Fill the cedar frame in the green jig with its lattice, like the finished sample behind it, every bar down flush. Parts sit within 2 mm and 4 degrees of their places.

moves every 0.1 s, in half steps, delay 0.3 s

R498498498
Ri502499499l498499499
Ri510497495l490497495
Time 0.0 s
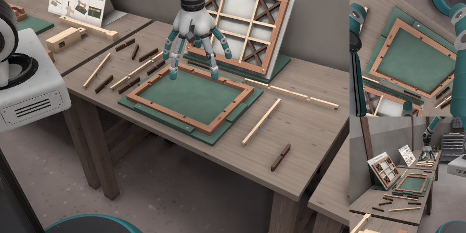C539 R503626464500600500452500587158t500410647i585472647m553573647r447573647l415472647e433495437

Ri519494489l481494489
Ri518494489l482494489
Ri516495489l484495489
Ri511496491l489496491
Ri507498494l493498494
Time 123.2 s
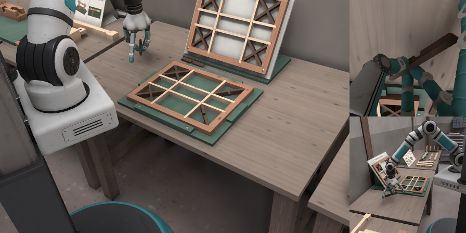C539 R455672568500600500599500512005t500489647i594470643m506508647r494508646l400468640e434539496

R560498402498442498500
R560498402498438498500
R562498402498436498500
R562498402498436496500
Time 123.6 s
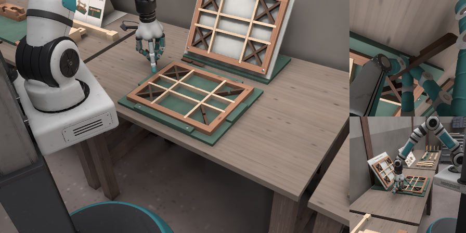C539 R466672551500600499590500543005t500489647i591470644m506508647r494508646l400468640e438534488

R560498402498436496500
R560498402498438498500
R562498402498444498500
R562498402498448496500
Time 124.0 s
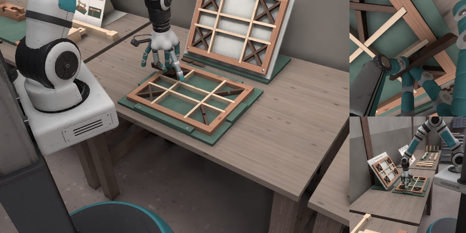C539 R480672530502600499561500579005t500489647i589471645m506508647r494508646l400468640e443529478

R560498400498454496500
R560498400500460498500m488481485r510485489
R562498402500464498500
R562500404498468498500
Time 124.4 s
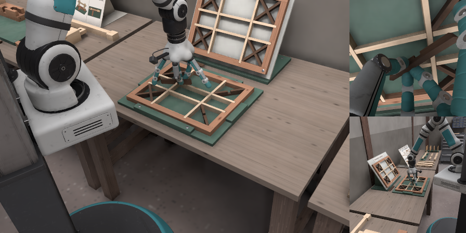C539 R493672509504600500523500597005t500489647i589471645m506508647r494508646l400468640e448527469

R555502415498476498500
R546504427498482498500
R531508448
R520508469
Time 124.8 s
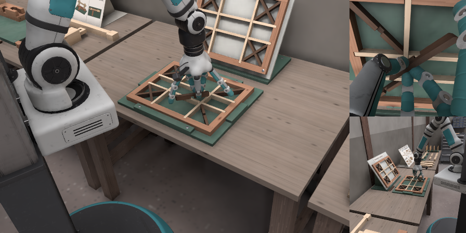C539 R506672489504600501496499600005t500489647i589471645m506508647r494508647l400468640e453526459

R509504485
Rm488480484
hold
hold
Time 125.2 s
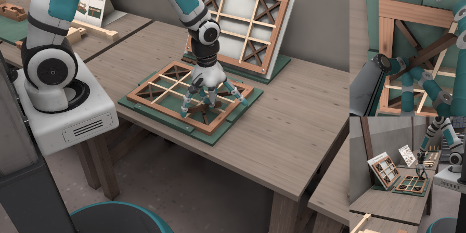C539 R514674477505600501488500599005t500489647i589471645m506508647r494508647l400468640e458527455

hold
R500508500498502500500
R498514500
R498516500498502498500
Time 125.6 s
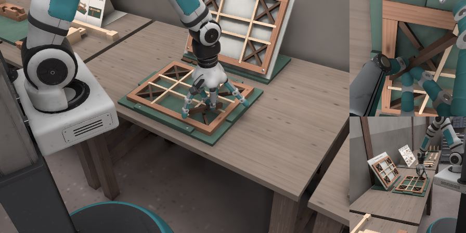C539 R514674477505600500488500599005t500489647i589471645m506508647r494508646l400468640e458527455

R498512498
R496508498
R494504498
R496502498500500504500
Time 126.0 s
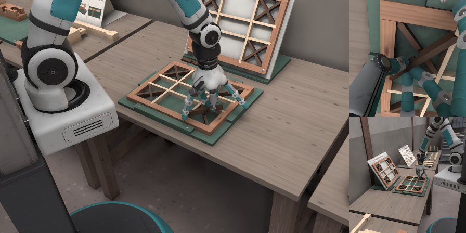C539 R514677477505600499490502599005t500489647i589471645m506508647r494508646l400468640e459528456

R498504498500498506500
R500504498500500506500
R500504496500502504500
R502506496500502504500
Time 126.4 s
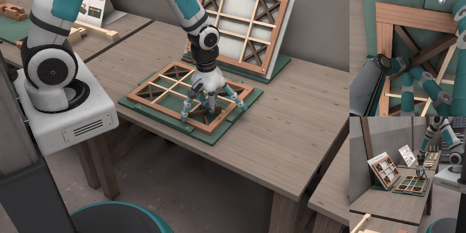C539 R513678477505600499490502599005t500489647i589471645m506508647r494508646l400468640e460529457

R502510498500500504500
R502514500
R500514500498500502500m488479484r510486490
R498510498
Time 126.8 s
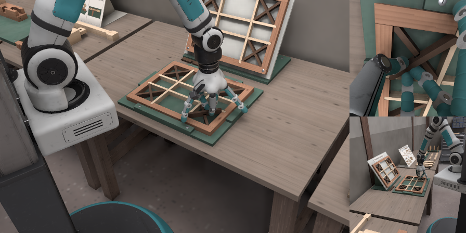C539 R513680477501600499490502599005t500489647i589471645m506508647r494508647l400468640e462531457

hold
hold
hold
Rt500511494m494489493r505493495
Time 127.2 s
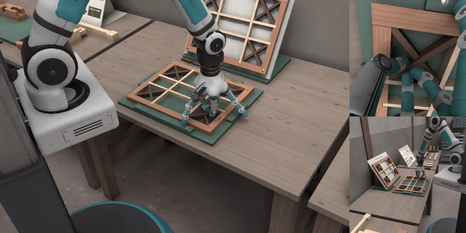C539 R513683477499600498490502599005t500489647i590470644m506508647r494508647l400468640e465533458

Rt500499500i500500501m500499500r500499500
Ri500500501m500501500r500501500
Ri499500500m500501500r499501500
Rt500500499i499500500m500501499
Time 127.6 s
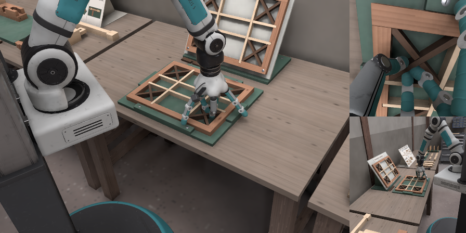C539 R513683477499600498490502599006t500488647i591470644m506508647r494508647l400468640e465533458

Rm501501499r499502500
Rt500496499i502500499m503504499r496505500l499500499
Rt500495499i511497493m503504500r495506500l494498495
Rt500496500i515496491m504505500r495507501l493497494
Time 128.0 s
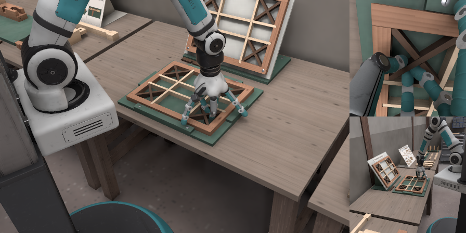C539 R513683477499600498490502599008t500486647i591470644m507509647r493509647l400468640e465533458

Rt500499500i516495490r494507502l491497492
R500500500t500501500i512496491m504504501r494507503l492497493
Ri507498494m504504502r494508504
Ri504499496m504503502r493508504
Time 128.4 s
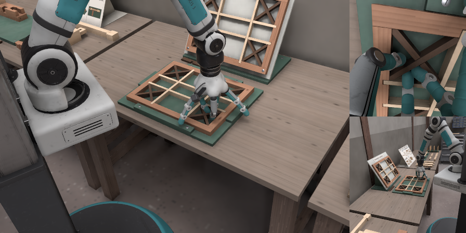C539 R513683477499600498490502599014t500482646i602467638m508512645r493511644l395466636e465533458

Rr493508505
Rm505503503l499500499
R500494500t500498501i501500499m507506503r490512506
R500482500r489512506
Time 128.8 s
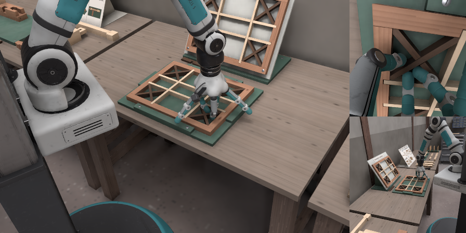C539 R513683477499600498490502599015t500483646i611464630m508513645r492511644l388463630e465533458

R496464508500496502500t500498500m507505502r489512505
R491446521502490506500
R485442545503484510500m499499500r499501501
R474456576503474516500m496497499r505494498
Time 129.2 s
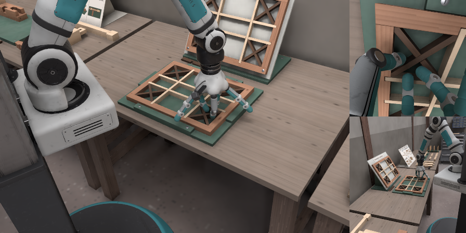C539 R513680477499600498490502599026t500481647i612464629m513518647r487517647l387463629e464532458

R468474602501464522500r506493497
R465488612500456528500r505495497
R465498614498450532500m499499499
R465500614498446534500
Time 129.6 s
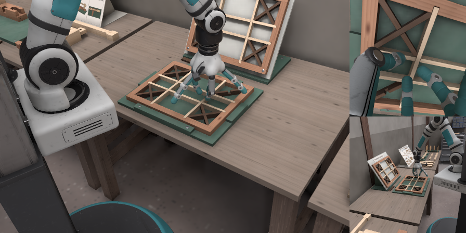C539 R509670489491600499475499597028t500481646i612464629m513517648r485520649l387463629e458528459

R463500614496448532500r501499500
R463500614494454528500
R464500608493464520500
R468500596495474514500
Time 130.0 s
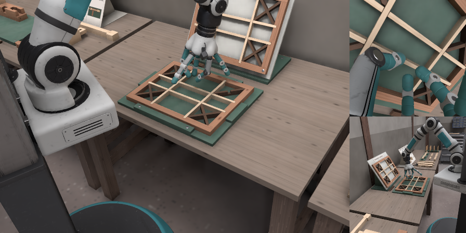C539 R500669517468594487439491578024t500481646i612464629m512516646r488516646l387463629e463540478

R474500574497484510500
R483500549498492506500
R490498527
hold
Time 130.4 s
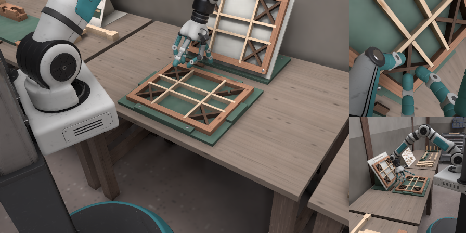C539 R494669536462589475425486565023t500481646i612464629m512516646r489516647l387463629e464550490

hold
hold
hold
R500510498
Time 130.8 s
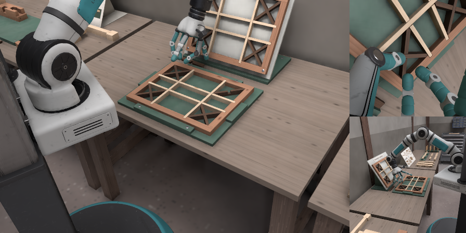C539 R492669541461588474424485564023t500481646i612464629m512516646r489516647l387463629e463554494

R500520498
R500524496
R500522496
R498520496
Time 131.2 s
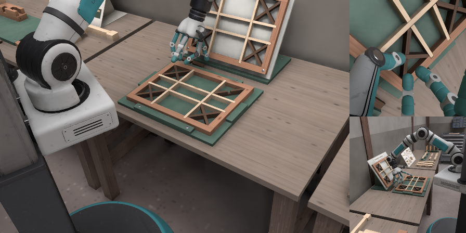C539 R492672541461588474424485564023t500481646i612464629m512516646r489516647l387463629e464555495

R498514498
R500508498
R500504498
R496500500
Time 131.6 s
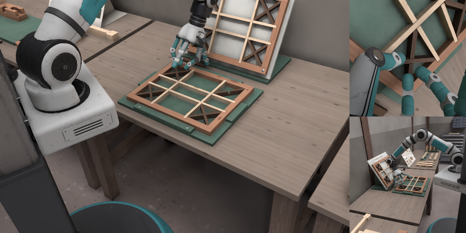C539 R492676541461588474424485564023t500481646i612464629m512516646r489516647l387463629e465557496

R488498505
R481498511
R475498517
R473498520
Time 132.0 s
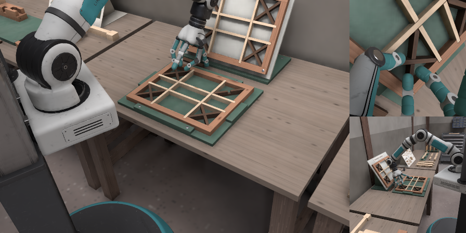C539 R492677541461588474424485564023t500481646i612464629m512516646r489516647l387463629e465558496

R473498520
R471498520
R469498520
R471498520
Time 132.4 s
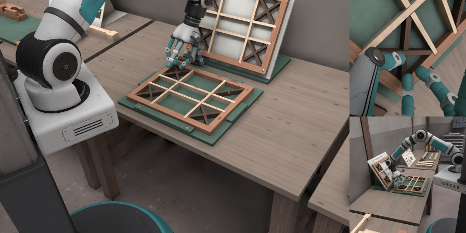C539 R487677545461588474424485564023t500481646i612464629m512516646r489516647l387463629e463558498

R471498520
R471498520
R471498520
R471498520
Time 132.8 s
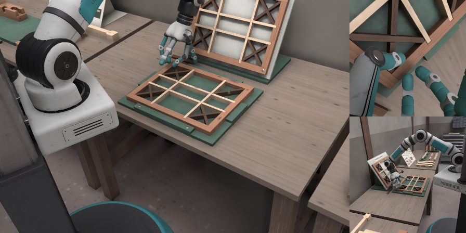C539 R480677550461588474424485564023t500481646i612464629m512516646r489516647l387463629e460558500

R471498520
R471498520
R471498520
R471498520
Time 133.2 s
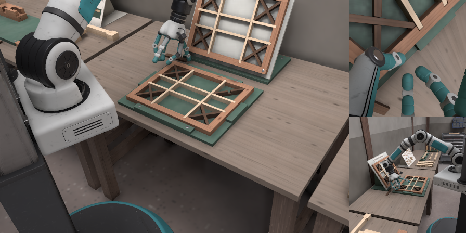C539 R474677555461588474424485564023t500481646i612464629m512516646r489516647l387463629e457558503

R473498518
R481496513
R486496509
hold
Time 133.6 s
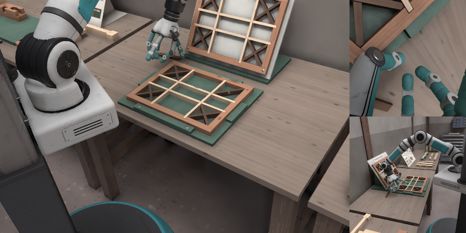C539 R468677560461588474424486564023t500481646i612464629m512516646r489516647l387463629e453559505

R498498498
hold
hold
R494498502
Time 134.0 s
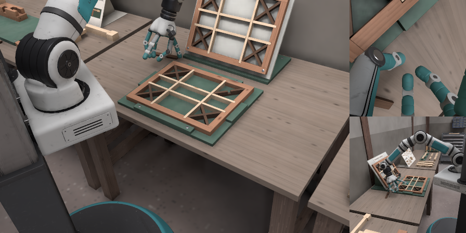C539 R466677562461588474424485564023t500481646i612464629m512516646r489516647l387463629e452560506

R486498507
R479498513
R475498517
R477498515
R483496509
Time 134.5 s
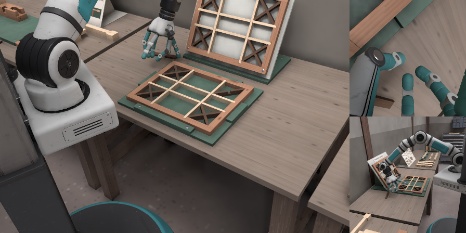C539 R464677563461588474424485564023t500481646i612464629m512516646r489516647l387463629e452560506

R492492502
R500488498
R502480496
R500470496
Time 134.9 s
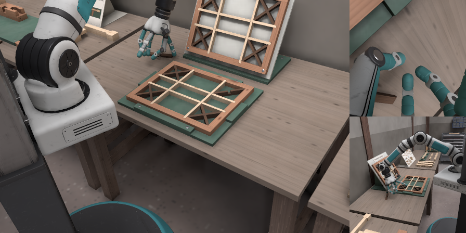C539 R460677566461588474424485564023t500481646i612464629m512516646r489516647l387463629e449560508

R500458498
R500454498
R500468498
hold
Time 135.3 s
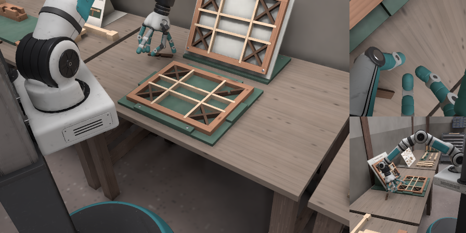C539 R460672566461588474424485564023t500481646i612464629m512516646r489516647l387463629e449558507

hold
hold
hold
Rt500490504m506508504r494508504
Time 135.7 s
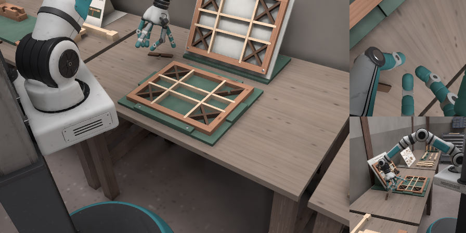C539 R460667566461588474424485564023t500481646i612464629m512516646r489516647l387463629e448555505

Rt500467507m519527507r480527507
Rt500446504m530541505r469543504
Rt500447497m531543498r466546496
Rt500462493m524534493r476533493
Rt500480494
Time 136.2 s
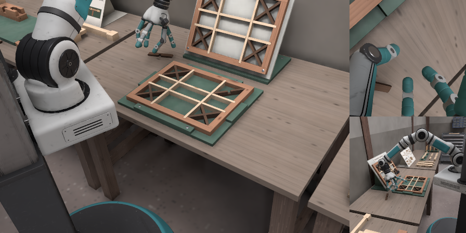C539 R460667566461588474424485564064t500459653i612464629m523532653r477532653l387463629e448555505

hold
hold
Rm501501499
R500496498t500506500m500499499r501499499
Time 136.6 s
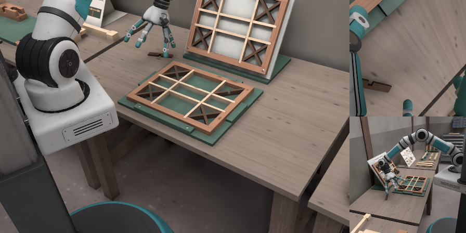C539 R460667566461588474424485564158t500411647i612464629m551571648r448571647l387463629e448555505

R502496502502508498500t500511501m497496500r503496500
R506496508504516494500t500513500m496493500r504494500
R513496513505530490500t500510500m494492500r505493500
R515496519507544484500t500507500m494492500r506492500
